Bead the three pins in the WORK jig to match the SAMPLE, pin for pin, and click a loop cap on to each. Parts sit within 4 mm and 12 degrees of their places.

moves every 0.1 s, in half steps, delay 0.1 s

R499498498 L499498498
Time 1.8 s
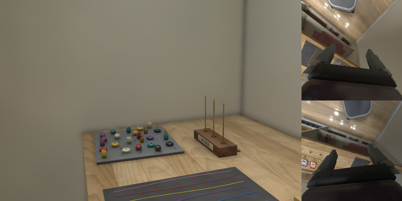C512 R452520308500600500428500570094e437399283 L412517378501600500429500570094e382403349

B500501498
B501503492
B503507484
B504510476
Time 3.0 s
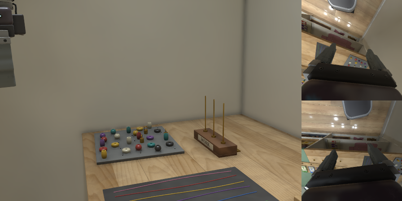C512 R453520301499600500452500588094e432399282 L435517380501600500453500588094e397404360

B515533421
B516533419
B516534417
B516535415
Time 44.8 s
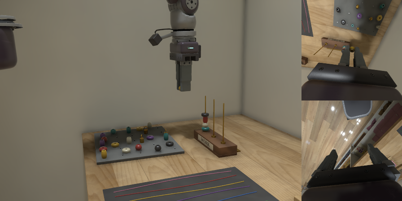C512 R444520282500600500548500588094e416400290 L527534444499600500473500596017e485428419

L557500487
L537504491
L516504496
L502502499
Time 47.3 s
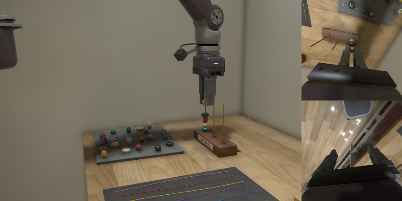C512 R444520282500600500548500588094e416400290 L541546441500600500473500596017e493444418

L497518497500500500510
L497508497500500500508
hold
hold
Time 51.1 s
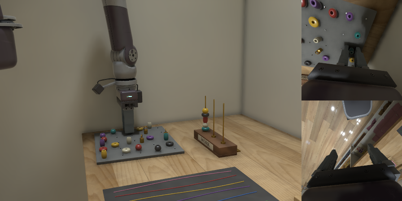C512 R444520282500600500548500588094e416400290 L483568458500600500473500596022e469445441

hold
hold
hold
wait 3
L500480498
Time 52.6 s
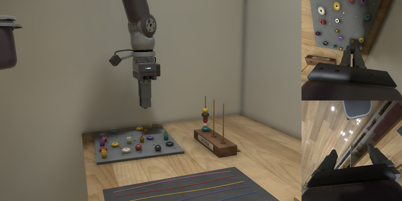C512 R444520282500600500548500588094e416400290 L499547453500600501473499596012e474429429

L594448470
L594452470
L594458470
L590470471
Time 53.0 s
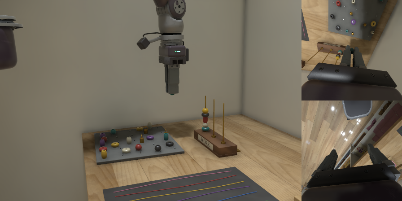C512 R444520282500600500548500588094e416400290 L520536447500600500473500596012e481427421

L581486473
L561498480
L540506487
L518504494
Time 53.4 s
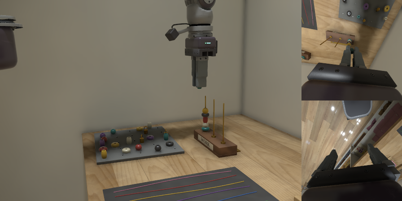C512 R445520282500600500548500588094e416400290 L537533441499600500473500596012e489432417

L503502497
hold
hold
L498498500
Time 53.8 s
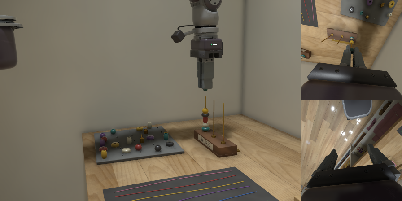C512 R444520282500600500548500588094e416400290 L540534441500600500473500596012e490434416

hold
hold
hold
L496506499
L498514500
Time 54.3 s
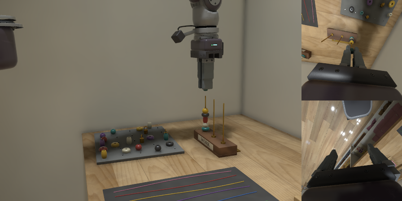C512 R445520282500600500548500588094e416400290 L540534441500600500473500596012e490434416

L498516500
L498514500
L496512499
L496510499
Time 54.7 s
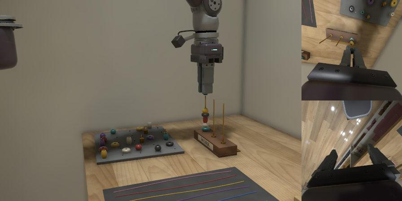C512 R445520282500600500548500588094e416400290 L540537441500600500473500596012e491437417

L496506499
hold
hold
hold
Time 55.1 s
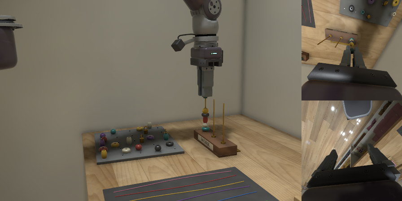C512 R444520282500600500548500588094e416400290 L540539441500600500473500596012e491438417

L498514500
L498528500
L498530500
L498520500500500500510
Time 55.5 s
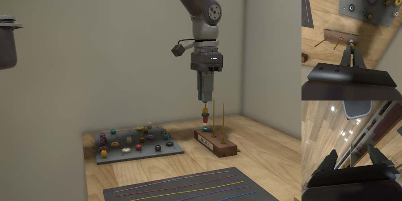C512 R444520282500600500548500588094e416400290 L540543441500600500473500596012e492441417

L497508497500500500508
hold
L498496500
hold
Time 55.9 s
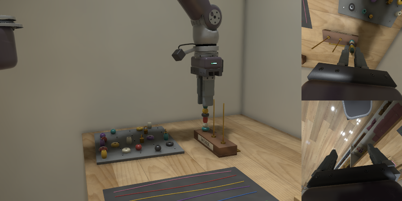C512 R444520282500600500548500588094e416400290 L540545440500600500473500596020e492443417

hold
hold
L484484496
L469466492
L450452487
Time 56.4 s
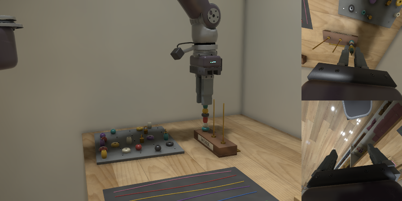C512 R445520282499600500548500588094e416400290 L538544440500600500473500596020e492441417

L434452483500498500500
L421472484500484500500
L413496486500470500500
L412518490500464502500
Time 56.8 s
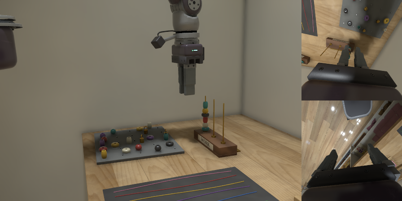C512 R444520282500600500548500588094e416400290 L524537437501600500466500594020e485427416

L416532491500462502500
L416538491500460502500
L414538489500460502500
L416536489500462500500
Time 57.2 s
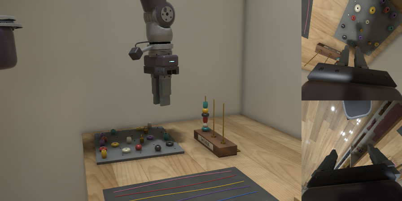C512 R445520282500600500548500588094e416400290 L507544435500600500441500581020e480425418

L416536491500462500500
L416536491502462500500
L416536491501462502500
L416536489500462500500
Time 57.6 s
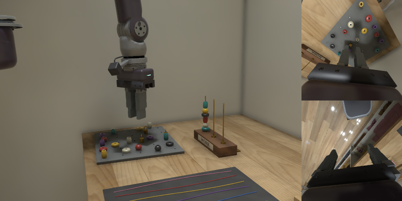C512 R444520282500600500548500588094e416400290 L489552433500600500421500561020e476427422

L418536490500462500500
L424532491500462500500
L434526492500462500500
L448520493500462500500
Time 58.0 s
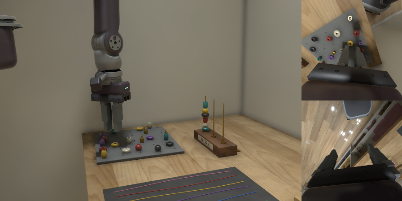C512 R444520282500600500548500588094e416400290 L473560432500600500407500536020e471432428

L462514495500464502500
L480506497500478502500
L492500498502492500500
hold
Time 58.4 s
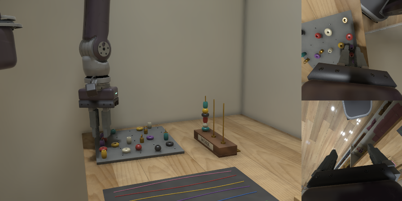C512 R444520282500600500548500588094e416400290 L467563431500600500401500517020e467436432

hold
hold
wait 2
L499514498
L500528498
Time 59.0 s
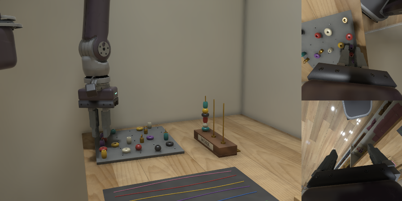C512 R444520282500600500548500588094e416400290 L467563431500600500401500516020e467435432

L500528498
L500518500
hold
hold
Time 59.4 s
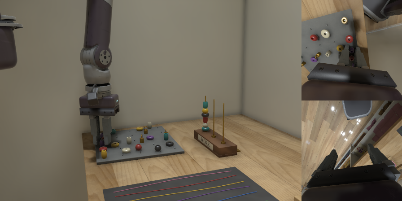C512 R444520282500600500548500588094e416400290 L467568431500600500401500517020e469441433

hold
L498498500500500500479
hold
hold
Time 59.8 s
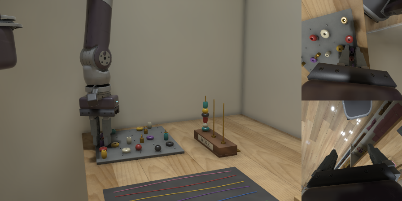C512 R444520282500600500548500588094e416400290 L467568431500600500401500517013e469441433

hold
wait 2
L500480498
L505458497500502500500
L523438498500516500500
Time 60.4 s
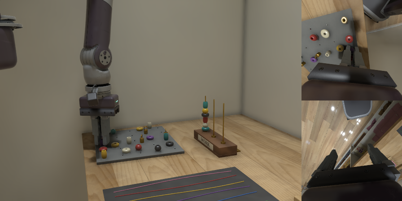C512 R444520282500600500548500588094e416400290 L467567431500600500401500517012e469440433

L542426498498530500500
L569430497498538500500
Re498500500 L592442496500540500500e537452458
L604454497500538500500
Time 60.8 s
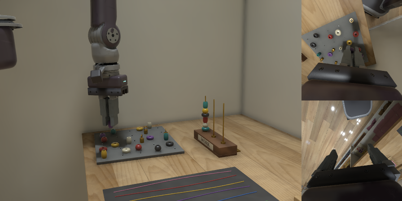C512 R444520282500600500548500588094e416400290 L476553430500600500406500534012e470426425

L606458496500538500500
L609458494498540500500
L607456494498540500500
L607458494499538498500
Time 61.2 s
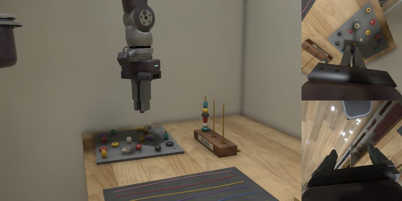C512 R445520282500600500548500588094e416400290 L498544430499600500419499559012e478421417

L606458496500538498500
L606462496500538498500
L606466496500538498500
L600476496499538498500
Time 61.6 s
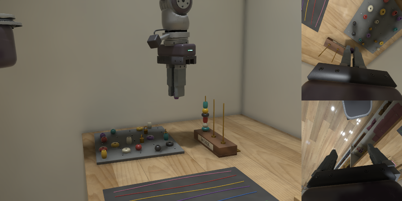C512 R444520282500600500548500588094e416400290 L521535429499600500439499579012e484422412

L589486498499538498500
L565498498500538498500
L542506498500536498500
L521506499500524498500
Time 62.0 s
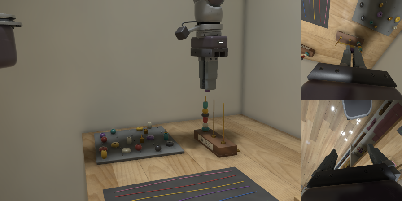C512 R445520282500600500548500588094e416400290 L540532429500600500464500593012e491430410

hold
L498498500500500500500
L496498499
hold
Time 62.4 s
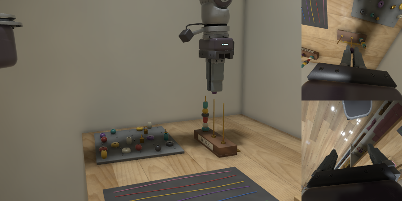C512 R444520282500600500548500588094e416400290 L543533429500600500474500596012e493432409

hold
hold
L496506499
L496514499
L496518499
